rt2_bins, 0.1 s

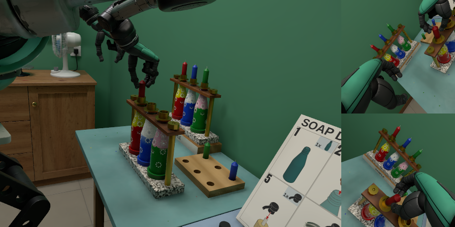R 457 -56 261, 6 1 -100, 100 -4 6, 21, tips 14 30 124, 23 67 125, 6 65 125, -10 43 56, -22 41 51. L 477 170 306, 1 0 -100, -77 64 -1, 39, tips 15 -20 125, 24 -74 125, 6 -74 125, -10 -41 66, -22 -39 59. Base. Camera -54 -694 435, 68 67 -31, 72 -69 9

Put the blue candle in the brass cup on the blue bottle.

0 128 127 138 128 128 128 171 128 128 128 128 128 128 128 128 128 128 127 131 128 127 128 128 128 128 128 128 128 151 128 128 128 128 128 128 128 128 128 128 128 128 128 128 128 128 128 128
